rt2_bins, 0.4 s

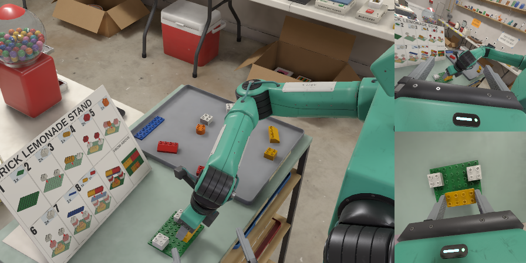R 480 131 55, 34 -3 -94, -10 -99 0, 62. L 326 342 328, 63 -77 -7, -75 -63 21, 110. Camera 118 803 1029, 34 -68 -65, -89 -46 1

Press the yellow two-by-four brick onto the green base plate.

0 129 133 122 128 128 128 133 128 128 128 128 128 128 0
